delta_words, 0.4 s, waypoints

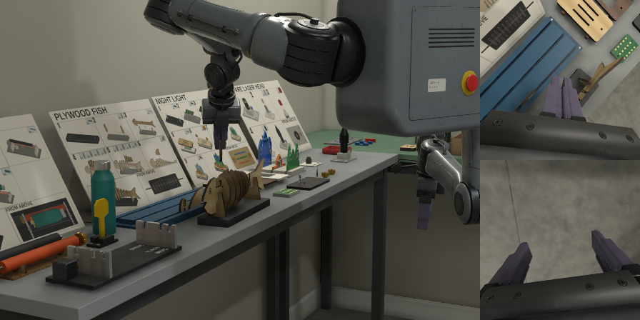R 497 509 2098, -4 100 8, 28 -6 96, 94. L -53 290 2043, -4 90 43, 99 0 11, 5. Base. Camera 1321, 0 16 99, 100 1 0

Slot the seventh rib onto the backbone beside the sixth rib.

R right 0 L right 21 near 7 ccw 28 close 5 B500500500
